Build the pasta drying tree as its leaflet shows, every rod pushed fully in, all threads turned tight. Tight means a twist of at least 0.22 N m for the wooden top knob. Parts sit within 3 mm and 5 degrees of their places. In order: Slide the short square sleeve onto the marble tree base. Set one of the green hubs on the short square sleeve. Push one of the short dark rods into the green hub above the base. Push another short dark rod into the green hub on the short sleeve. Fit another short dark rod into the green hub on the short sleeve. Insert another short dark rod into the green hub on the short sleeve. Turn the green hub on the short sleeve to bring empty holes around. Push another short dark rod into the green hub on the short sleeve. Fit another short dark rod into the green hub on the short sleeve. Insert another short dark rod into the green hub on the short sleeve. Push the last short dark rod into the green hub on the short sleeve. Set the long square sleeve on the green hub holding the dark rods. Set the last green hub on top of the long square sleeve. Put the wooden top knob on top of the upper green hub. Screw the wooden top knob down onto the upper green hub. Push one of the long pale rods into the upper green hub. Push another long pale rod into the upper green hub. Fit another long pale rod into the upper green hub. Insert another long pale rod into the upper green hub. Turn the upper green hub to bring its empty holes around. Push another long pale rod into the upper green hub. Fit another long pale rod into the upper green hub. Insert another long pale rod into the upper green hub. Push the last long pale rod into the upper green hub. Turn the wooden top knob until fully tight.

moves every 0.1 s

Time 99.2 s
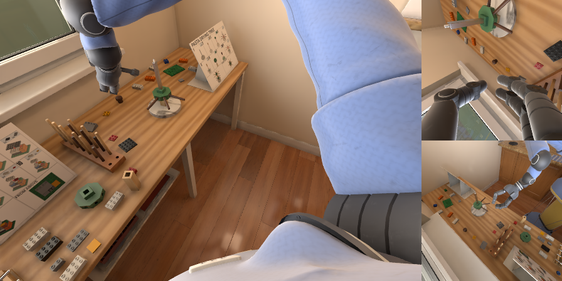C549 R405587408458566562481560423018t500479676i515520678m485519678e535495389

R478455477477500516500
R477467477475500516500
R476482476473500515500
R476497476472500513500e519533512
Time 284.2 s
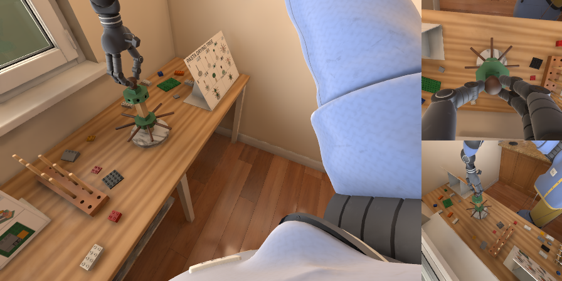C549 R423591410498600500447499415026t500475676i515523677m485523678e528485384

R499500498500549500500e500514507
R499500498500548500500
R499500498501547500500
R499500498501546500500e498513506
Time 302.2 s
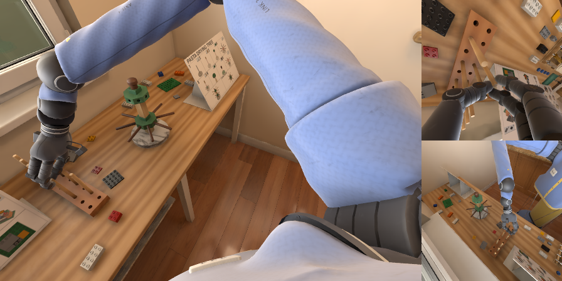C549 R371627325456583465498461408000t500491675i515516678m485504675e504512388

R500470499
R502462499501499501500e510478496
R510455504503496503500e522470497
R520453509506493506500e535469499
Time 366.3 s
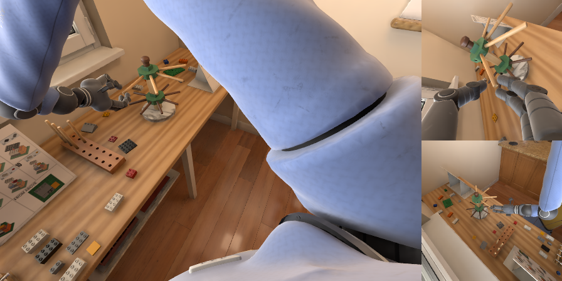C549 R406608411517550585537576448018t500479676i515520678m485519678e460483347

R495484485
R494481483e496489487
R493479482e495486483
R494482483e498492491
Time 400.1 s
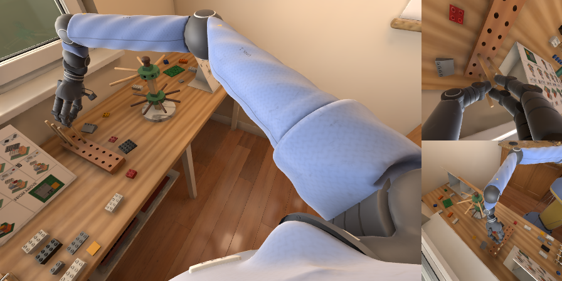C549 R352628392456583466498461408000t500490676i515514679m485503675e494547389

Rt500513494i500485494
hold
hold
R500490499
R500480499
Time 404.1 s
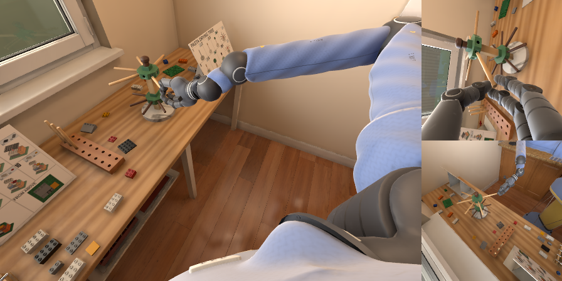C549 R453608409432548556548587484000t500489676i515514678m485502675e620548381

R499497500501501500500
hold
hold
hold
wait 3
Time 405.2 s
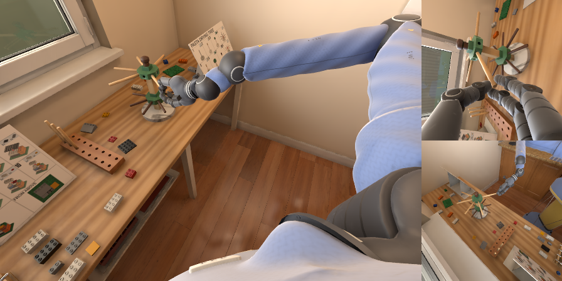C549 R452607410433547557547587484000t500489676i515514678m485502675e619547381

R498498501
R498498501
R498498500
R498499500
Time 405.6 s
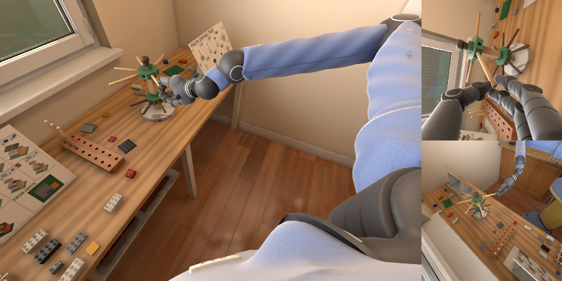C549 R451607411433547557547587484000t500489676i515514678m485502675e618547382

R498499501
R498499501
R497498501
R497498501
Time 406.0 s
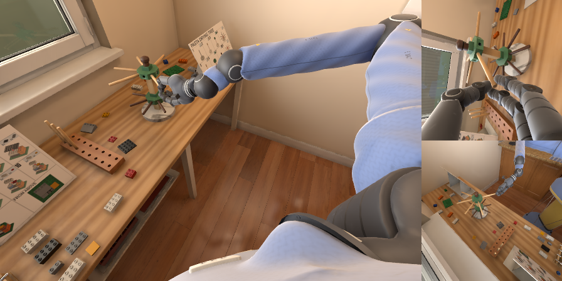C549 R450607412433547557547587484000t500489676i515514678m485502675e617547382

R497498502t500511496i500482492
R497499503
R497499503
R497498503
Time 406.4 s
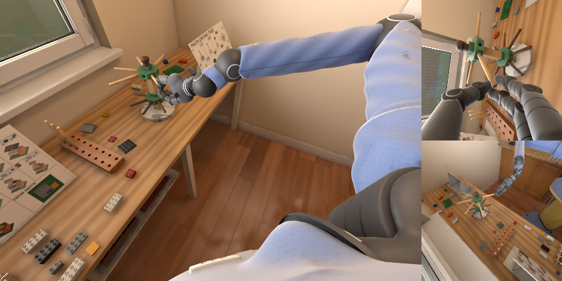C549 R449607413433547557547587484000t500489676i515513678m485502675e617547383

R497498503
R497498503
R497498503
R497498503
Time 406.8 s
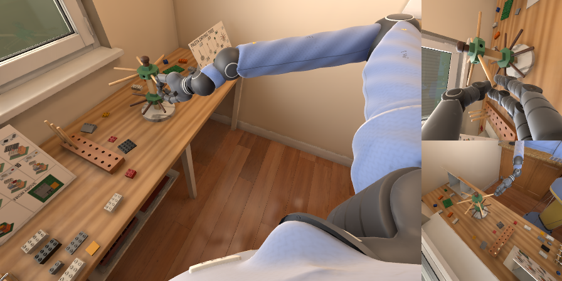C549 R448607415433547557547587484000t500489676i515513678m485502675e616547383

R497499502
R500498499
R500498498500500500500
R499499499
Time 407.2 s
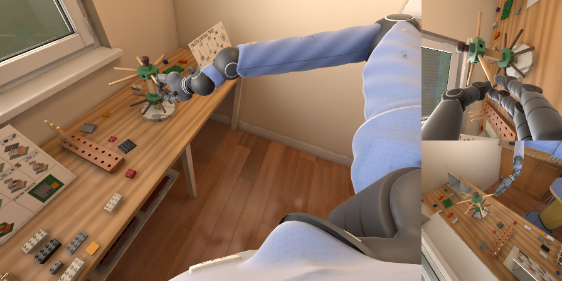C549 R448607416433547557547587484000t500489676i515514678m485502675e615547383

hold
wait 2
Rt500509496i500485494
Rt500504498i500493497m500499499
Rt500499500i500501500m500501500
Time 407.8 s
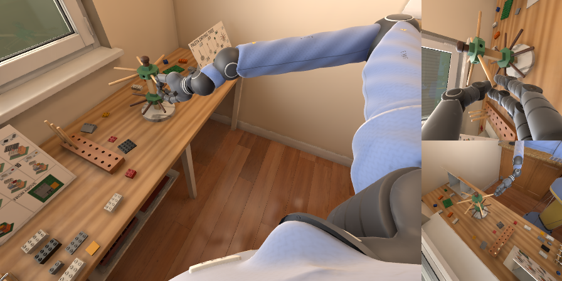C549 R448607416433547557547587484000t500489676i515514679m485502675e615547383

Rt500498500i500502500m500502500
Rt500497500i500502500m500503500
Rt500496500i500503499m500504500
Rt500491500i500507499m500511502
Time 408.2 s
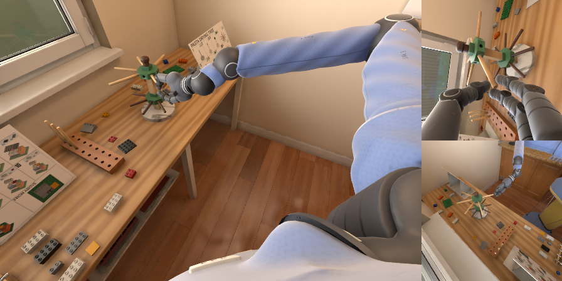C549 R448607416433547557547587484004t500485676i515518678m485506675e615547383

Rt500493500i500505499m500512502
Ri500502500m500511503
Ri500499500
R500498498i500498500
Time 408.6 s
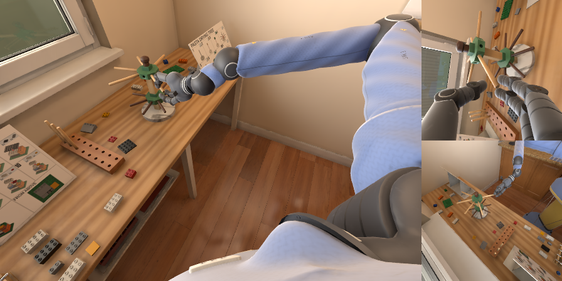C549 R448607416433547557547587484018t500479676i515521678m485518678e615547383

R502494494m500502500
R505488490
R506480483498500500500m500501500
R505473477496500501500
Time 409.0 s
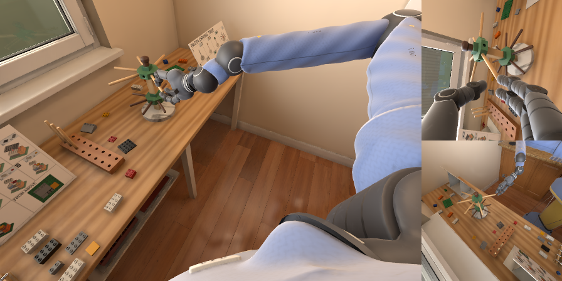C549 R450601410432548556547587483018t500479676i515520678m485519678e617545382

R491470474488502502500e487483507
R473471474479504504500e467479516
R460476477474505504500
R454479481473506504500
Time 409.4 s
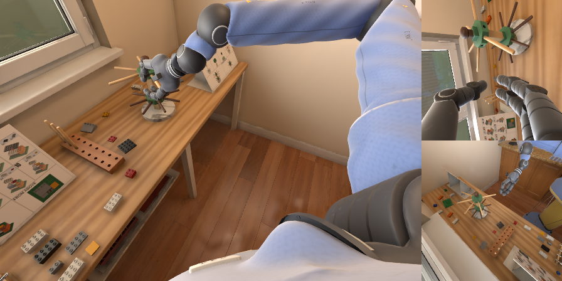C549 R441591401431557545540582459018t500479676i515520678m485519678e605535388

R452482482473507503500
R451484482473508502500e450479515
R450486483473509501500e447482513
R448488484473509500500e446491512
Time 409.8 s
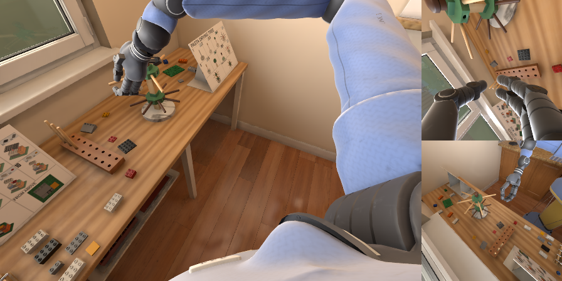C549 R420585394433569527530558425018t500479676i515520678m485519678e581525395

R446491486473509499500e444496510
R444493488474510499500e443499508
R442495488475511497500e439501506
R442497489475511496500e436504503
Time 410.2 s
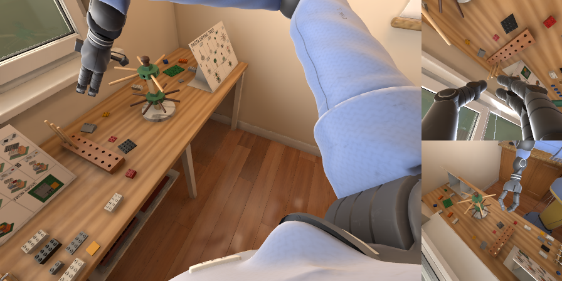C549 R392583387438579504517518403018t500479676i515520678m485519678e554523398

R442500490476511495500e435507500
R442502492478511494500e435508497
R441504493479510494500e432509493
R442508494480510493500
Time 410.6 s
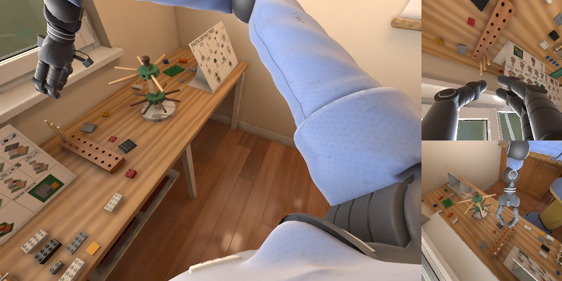C549 R367585384446582484501482402018t500479676i515520678m485519678e525526396

R446517495483510493500
R452527496485509493500
R464537497489507495500
R478544498494504497500
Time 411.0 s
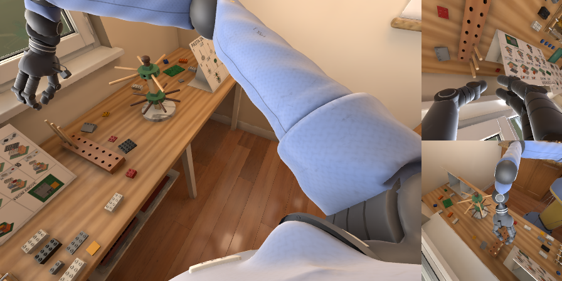C549 R349599383452583472487462408018t500479676i515520678m485519678e500533390

R490541499498502499500
R497535499
R499527499501501500500
R499520499
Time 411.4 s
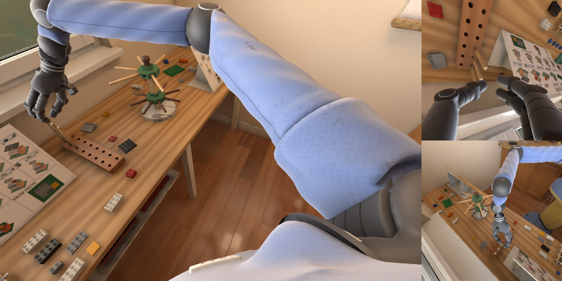C549 R347613383452583472485461409018t500479676i515520678m485519678e496543390

R499513498
R500507498500500500500e499503500
R500502499
hold
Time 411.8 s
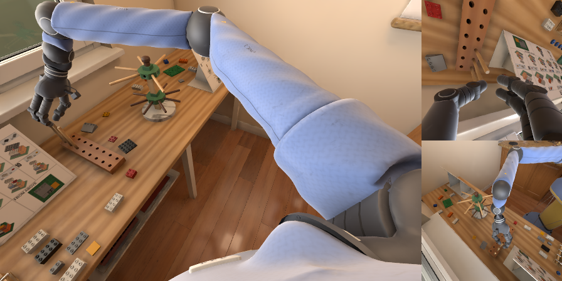C549 R347617383452583472485461409018t500479676i515520678m485519678e496545390

hold
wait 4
R500504499
R500511498
R500516498
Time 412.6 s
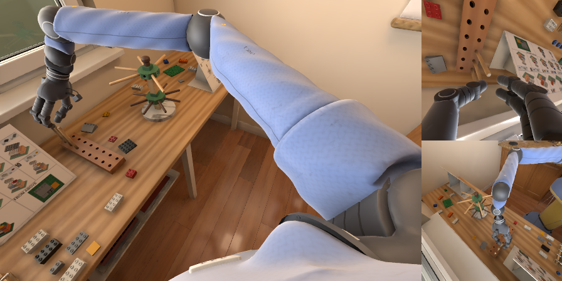C549 R347620383452583472485461409018t500479676i515520678m485519678e496546390

R500517499
R500515499
R500511498
R500506498
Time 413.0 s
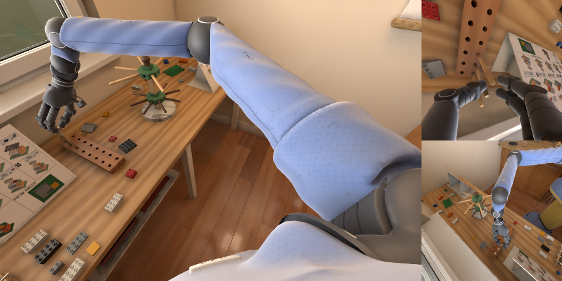C549 R347626383452583472485461409018t500479676i515520678m485519678e496551390

R500503499
hold
hold
R499499499
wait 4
Rt500505500i500496500m500496500
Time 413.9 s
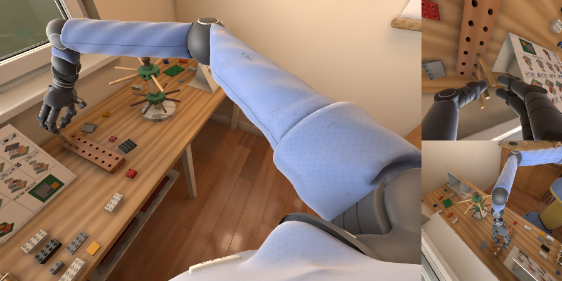C549 R347627383452583472485461409018t500479676i515520678m485519678e496551390

hold
Ri500496500m500496500
Rt500505500i500496500m500496500
Ri500496500m500496500
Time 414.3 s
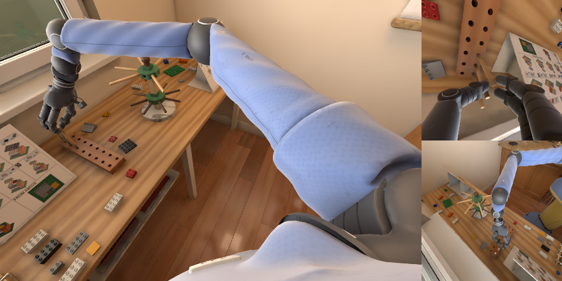C549 R347627383452583472485461409008t500484676i515515678m485515678e496551390

Rt500505500i500496500m500496500
Rt500499500i500501500m500496500
Ri500501500m500496500
Rm500495500
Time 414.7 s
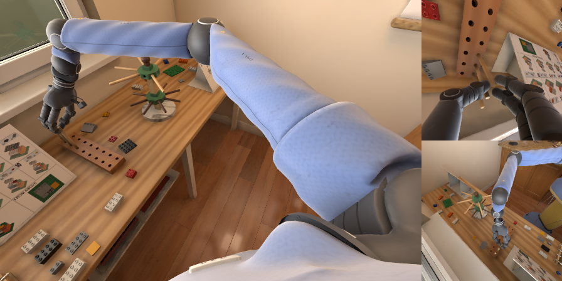C549 R347627383452583472485461409005t500485677i515515678m485510678e496551390

Rt500504499i500497499m500499500
Rt500510496i500492497m500496497
Rt500515494i500488496m500493496
Rt500514494i500487495m500492496
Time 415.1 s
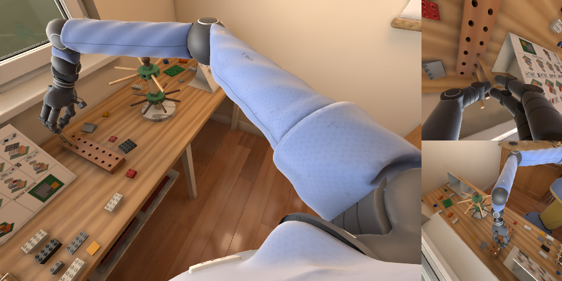C549 R347627383452583472485461409000t500489675i515515678m485505676e496551390

Ri500486495
Ri500485494
Rm500496498
hold
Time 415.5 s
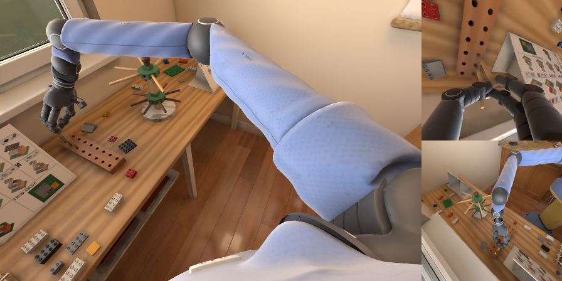C549 R347627383452583472485461409000t500491675i515515678m485503675e496551390

R500495498
R500487498
R500476499
R500466499501500500500
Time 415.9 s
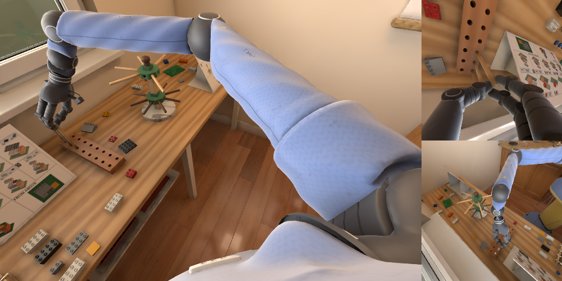C549 R347620383452583472485461409000t500491675i515515678m485503675e496548390

R505457499504499499500
R512450499509498499500
R521453500516497498500e514452501
R531464501523496496500e514449499
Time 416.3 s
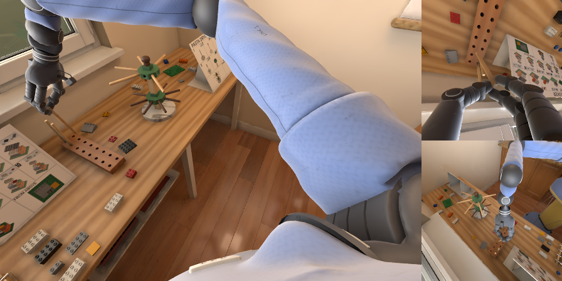C549 R355601384454588487488479403000t500491675i515515678m485503675e501532391

R535475501526494494500e512451496
R536483502527494492500i500484493e510456494
R536488502527494490500e504459491
R536492501526494489500e498460488
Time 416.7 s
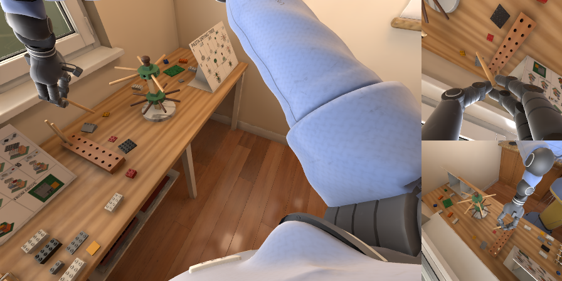C549 R369594386462591515495515401000t500491675i515515678m485503675e506512389

R535494501526494488500
R535497502526495486500
R535500501524495485500
R533503501523496484500e476466475
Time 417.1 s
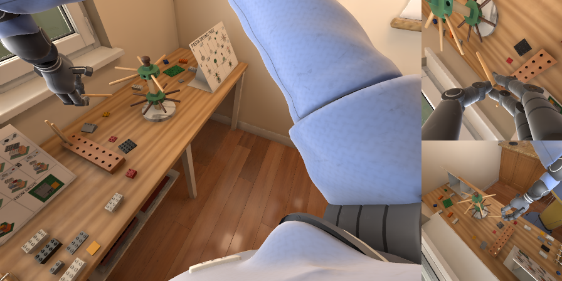C549 R387593388478584550512553416000t500490675i515515678m485503675e503496382

R533506501522497484500e467452462
R533508501522497482500e457444448
R534510502521498481500e448450439
R533514504520499481500e442466439
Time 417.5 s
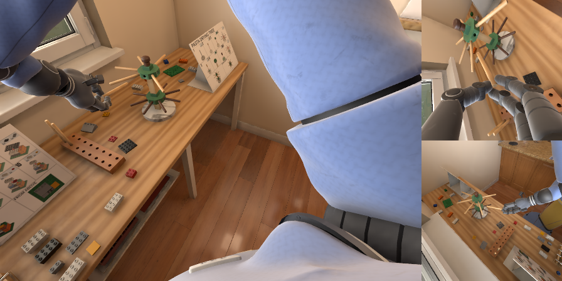C549 R402597390494567574531571437000t500490675i515515678m485503675e487474362

R530517508517500483500e445486450
R523519514512501488500e456498462
R517520517507501492500e470507478
R510516515504500495500t500510496i500484493e484511496
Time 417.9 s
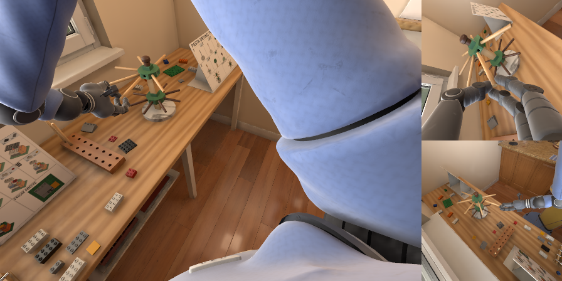C549 R412605397503555584543575449000t500490675i515515678m485503675e469470345

R505511511e494511505
R503507507
R501503503
hold
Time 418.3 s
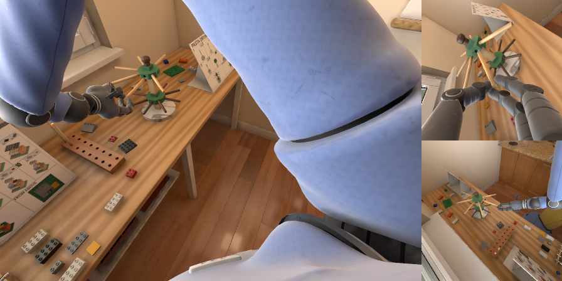C549 R413608400504554584544575450000t500490676i515514678m485503675e467473346

hold
hold
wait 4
R499500503501500500500
R498501507503500499500
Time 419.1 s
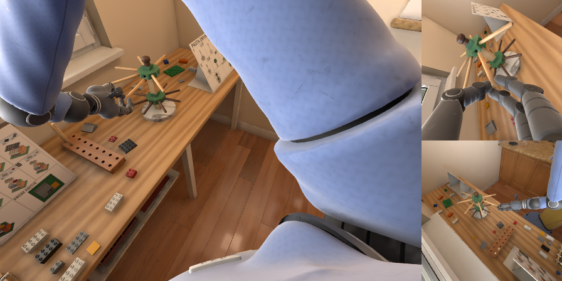C549 R412608400504554584544575450000t500490676i515514678m485503675e467473346

R498501507503501499500
R498500503
R499499500501500500500
hold
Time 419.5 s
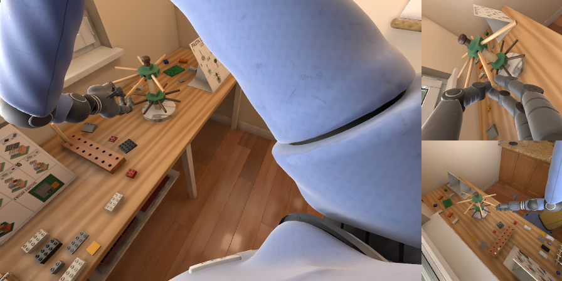C549 R412609403505552586544576452000t500490676i515514678m485503675e465475346

hold
hold
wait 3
R501498500
R501498501501499500500
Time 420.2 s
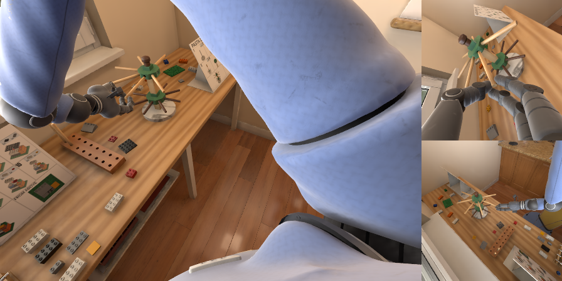C549 R412609403505551586544576452000t500490676i515514678m485503675e465475346

R501498502
R501498502
R501498502
R500499501
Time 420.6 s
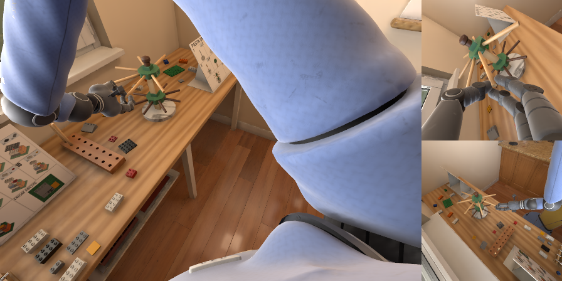C549 R412608404504551586544576453000t500490676i515514678m485503675e466475346

R500499501
R501499501
R501498501
R500498501
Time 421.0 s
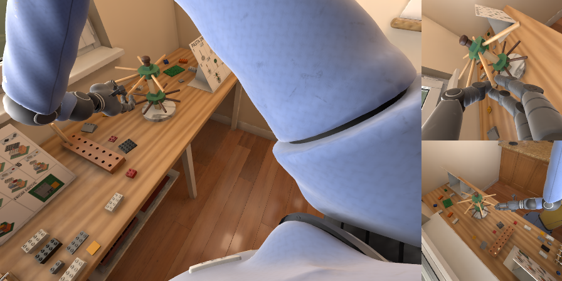C549 R413608405504551586545576453000t500490676i515514678m485503675e466475347

R500499502
R501499503
R501499504
R501498504
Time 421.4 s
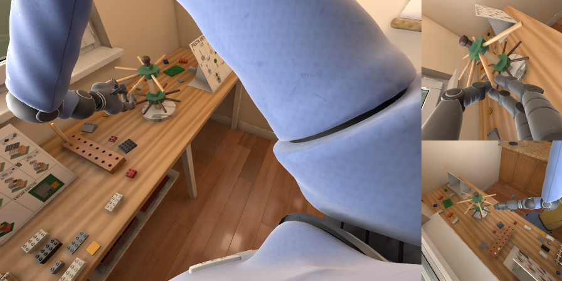C549 R413608407504551586545576453000t500490676i515514678m485503675e467475348

R501498504
R501498504
R501499503
R501499503
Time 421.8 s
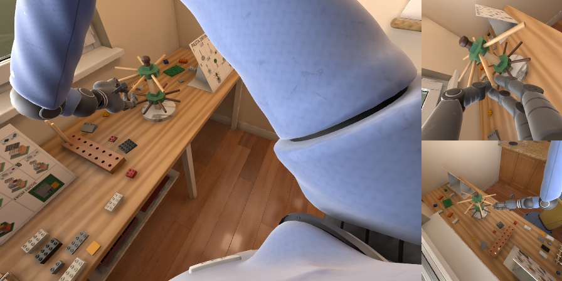C549 R414608409504551586544576453000t500490676i515514678m485503675e468475349

R500498504
R500498504
R501499502
R500498499
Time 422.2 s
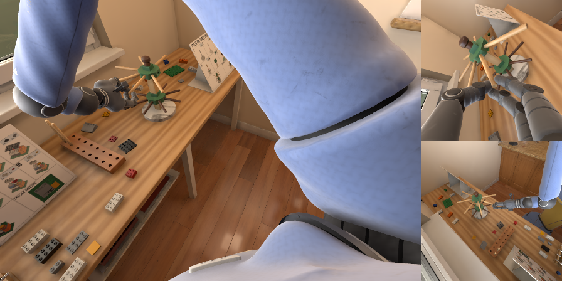C549 R414608411504551586544576453000t500490676i515514678m485503675e469476350

Rt500510496i500483493
R500499499
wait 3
Rt500508496i500486494m500497499
Rt500504499i500494498m500499500
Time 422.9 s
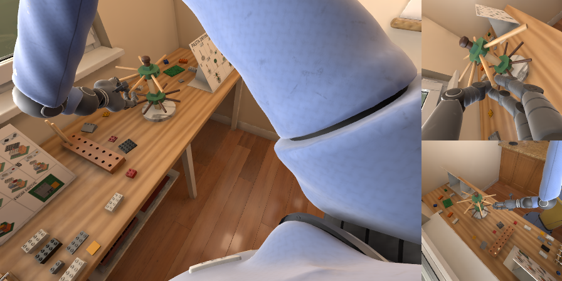C549 R414608410504551586544576453000t500490676i515514678m485503675e469476350

Rt500499500i500501500m500501500
Rt500498500i500502500m500502500
Rt500497500i500502500m500503500
Rt500496500i500503500m500504500
